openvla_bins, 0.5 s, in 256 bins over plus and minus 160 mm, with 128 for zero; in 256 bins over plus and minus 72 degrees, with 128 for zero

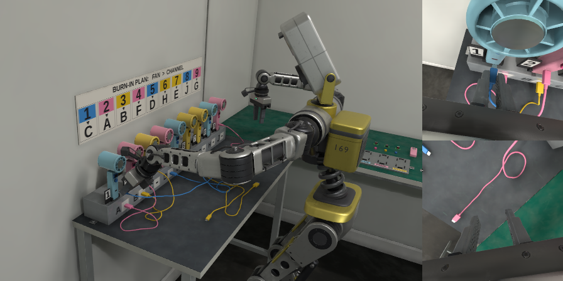R 230 -103 1949, -5 92 38, -46 -36 81, 42. L -285 165 1337, -59 59 55, 46 -32 83, 11. Base. Camera 808, 6 -92 -39

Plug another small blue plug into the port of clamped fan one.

128 128 128 128 128 128 98 118 127 132 128 128 128 13 128 128 128
